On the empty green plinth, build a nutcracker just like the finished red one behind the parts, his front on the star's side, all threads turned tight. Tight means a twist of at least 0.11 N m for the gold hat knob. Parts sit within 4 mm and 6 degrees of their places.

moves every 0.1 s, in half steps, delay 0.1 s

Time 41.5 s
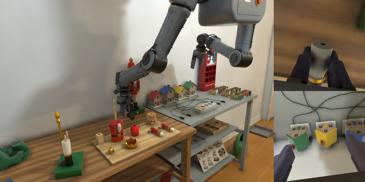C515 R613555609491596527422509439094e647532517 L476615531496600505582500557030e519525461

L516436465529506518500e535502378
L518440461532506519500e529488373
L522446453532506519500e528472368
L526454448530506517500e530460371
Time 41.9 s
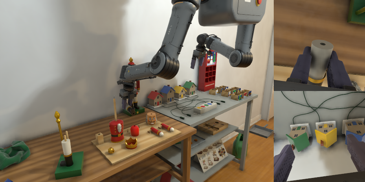C515 R613555609491596527422509439094e646532517 L479601524483595526584501554030e527526435

L529460445530508517500e535452378
L530466444532508519500e543448387
L531470441532506519500e552444400
L531476439532506519500e558444414
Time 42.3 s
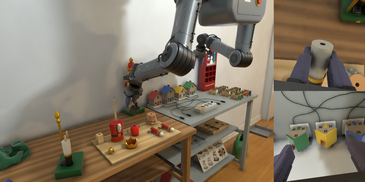C515 R613555609491596527422509439094e646532517 L485592512473584548587500549030e535516409

L532482436533506517500e561448428
L532486433533506517500
L533492435532506516500
L533498435532504516500
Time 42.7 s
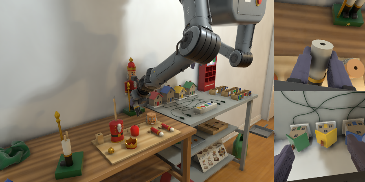C515 R613555609491596527422509439094e647532517 L493587498466565567589500545030e547504393

L533504435532506516500
L534510436532506516500
L533516437532506513500
L532522440532506513500
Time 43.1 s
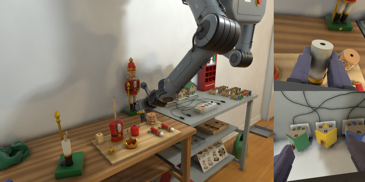C515 R613555609491596527422509439094e647532517 L500588484462543582591501541030e556498387

L529532445534506515500e495530524
L528540454534506515500e485546539
L521546464531506511500e484562558
L516548475527506509500e487570572
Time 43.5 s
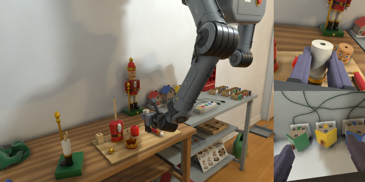C515 R613555609491596527422509439094e647532517 L507595471463517591593501537030e556505392

L509542488518504507500e488560567
L504534495508502504500
L500518497503500500500
hold
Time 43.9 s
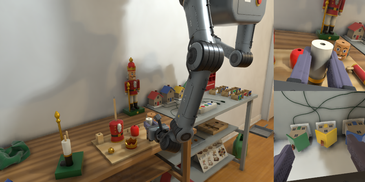C515 R613555609491596527422510439094e647532517 L509604468465502594594501535030e554517406

hold
hold
hold
L500500500
L500504500
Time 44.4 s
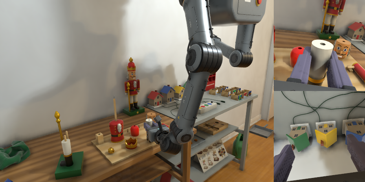C515 R613555609491596527422509439094e647532517 L509604468465502594594500535030e554518407

L499508498
L497510500
L497510500
L500508500500500500516
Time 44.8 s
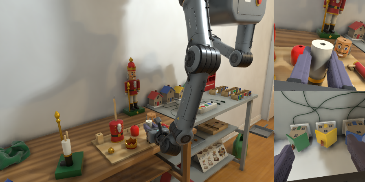C515 R613555609491596527422509439094e647532517 L509606468465502594594500535030e553519409

hold
hold
hold
hold
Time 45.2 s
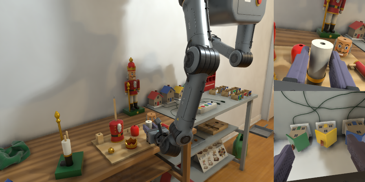C515 R613555609491596527422509439094e647532517 L509607468465502594594500535044e553520410

hold
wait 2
L507500477
L518498454
L522488440497498500500
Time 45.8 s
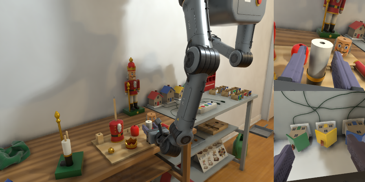C515 R613555609491596527422509439094e647532517 L509607466465502594594500535046e553519410

L521478441496494498511
L513476460489484496500
L502480483483474490500
L498480497482470489500
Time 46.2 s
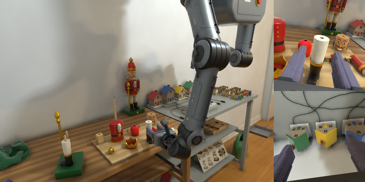C515 R613555609491596527422509439094e647532517 L513603455460507591592501540046e560513401

L495478496480470490500
L496480498480470487500
L496480498482470486500e550458477
L497482500484470485500
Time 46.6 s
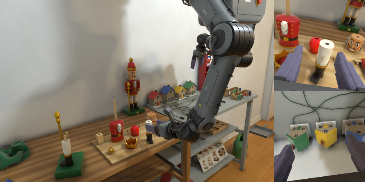C515 R613555609491596527422509439094e647532517 L513599454442524578580500560057e569502392

L498482501484470485500
L497482502484470485500
L498482504484470482500
L501482504485470481500
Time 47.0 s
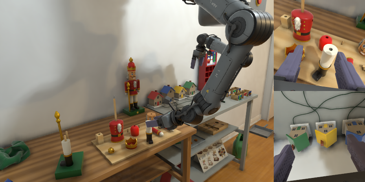C515 R613555609491596527422509439094e647532517 L512595454430541559564500576057e580495389

L501484504488470481500
L500486507490470480500
L500486510490470480500
L501486512491470479500
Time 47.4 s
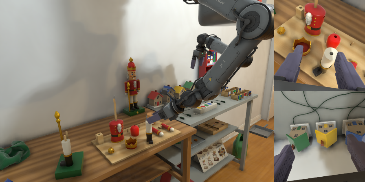C515 R613555609491596527422509439094e647532517 L512591455426556537545500589057e588491391

L501486512493470478500
L501488512493470478500
L504490515493470478500
L503494518496470478500
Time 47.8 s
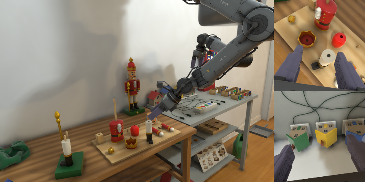C515 R613555609491596527422509439094e647532517 L512588458430570517524500597057e595493396

L502496519497470477500
L502500519497470477500
L503504520499470478500e490548543
L502510519500470477500e461552525
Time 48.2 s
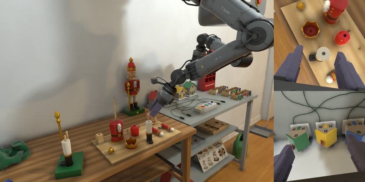C515 R613555609491596527422509439094e647532517 L513587462442581501501500600057e600501408

L499514516502470476500e445552517
L500520513505470476500e441544512
L499526508504472479500e443536508
L496528501502478483500e463524511
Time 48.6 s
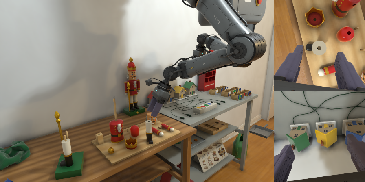C515 R613555609491596527422509439094e647532517 L513590465458590491478500598057e590512412

L494528499503484488500e489514516
L497518500
L499506498
hold
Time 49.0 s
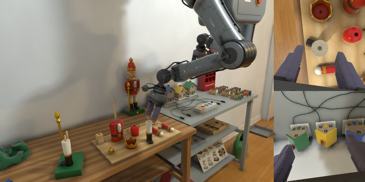C515 R613555609491596527422509439094e647532517 L512595466468594489467500594057e585515414

L500500500
L498504501
L492520499
L485536496499498498460
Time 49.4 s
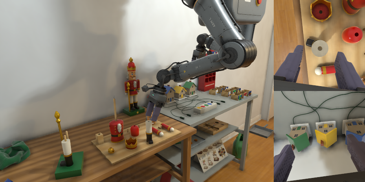C515 R613555609491596527422509439094e647532517 L512596466468594489467500594057e586515414

L486540495499498498460
L488536497500498500460
L495522496
L497506500500500500460
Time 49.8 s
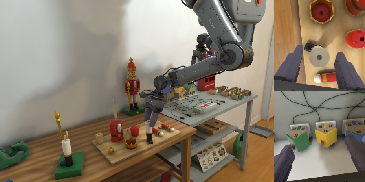C515 R613555609491596527422509439094e647532517 L509604465468594487465501594055e585518417

L500498500500500500460
hold
L500500500
hold
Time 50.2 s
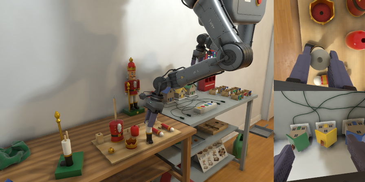C515 R613555609491596527422509439094e647532517 L509604465468594487465501594031e585518418

hold
hold
L500476500e505496496
L497452500501502502500
L486438495502508506500
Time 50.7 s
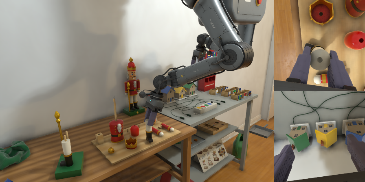C515 R613555609491596527422509439094e647532517 L509601465468594488465500594031e586517417

L472432489501516512500
L456436485500524517500
L445444481500528520500e503466455
L439450479501530522500e502464456
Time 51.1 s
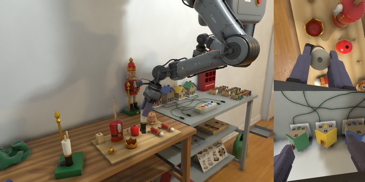C515 R613555609491596527422509439094e647532517 L502587462458590494479497598031e584512408

L435454477499532521500e491462452
L433458475497532520500
L431462475497532520500
L428464472495534516500
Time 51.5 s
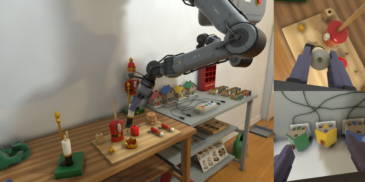C515 R613555609491596527422509439094e647532517 L487577457444583504503497600031e582504398

L425464471494534515500
L423464471491534512500e455476467
L423466471489534508500e472500493
L423468471489534506500e472516506
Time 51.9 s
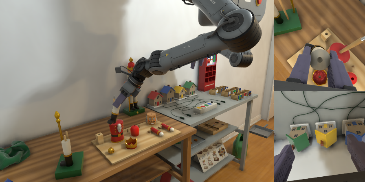C515 R613556609491596527422509439094e647532517 L470570450438577515529505596031e571497388

L423470468488536501500e460524510
L423474465488536497500e434512500
L427476467488534494500e407484480
L427478467488534491500e397478483
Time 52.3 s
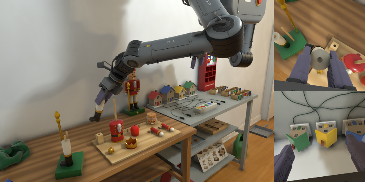C515 R613555609491596527422509439094e647532517 L454563443443579524553512584031e562500389

L430480468486534488500e396482496
L434484470489532486500e390470498
L434486470490532483500e385452497
L434488470490532483500
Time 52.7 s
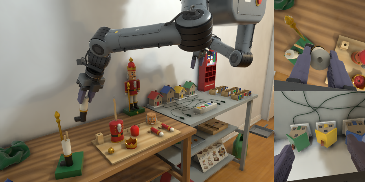C515 R613555609491596527422509439094e647532517 L439560436458586530574513566031e539495387

L435492471491530482500
L443506471493530480500
L447514473494528482500
L461524479496520485500e411448542
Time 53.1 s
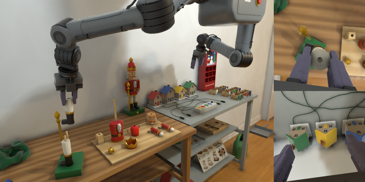C515 R613555609491596527422509439094e647532517 L425559430479592533589504546031e513482390

L478530487497510492500
L491522492498504497500
hold
L499500498
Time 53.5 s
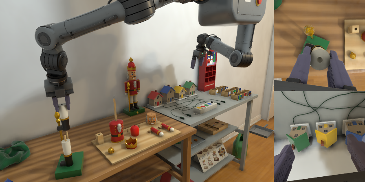C515 R613555609491596527422509439094e647532517 L421564427487594532592500539031e499475397

hold
hold
L500504500498504501500
L502508499497506500500
L500512500498504501500
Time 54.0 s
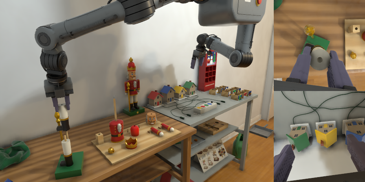C515 R613555609491596527422509439094e647532517 L421564427487594532592500538031e499475397

L500518500
L502522499
L500518500
L499510498
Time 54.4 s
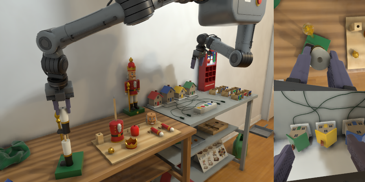C515 R613555609491596527422509439094e647532517 L421568427487594532593501537031e498475398

hold
hold
L500518500
L500538500
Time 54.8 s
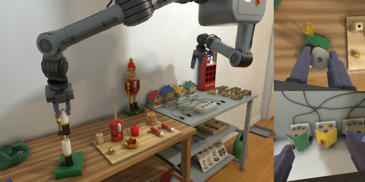C515 R613555609491596527422509439094e647532517 L421569427487594532593501537031e498476399

L501556502
L498564501e480520530
L500566500
L500566497
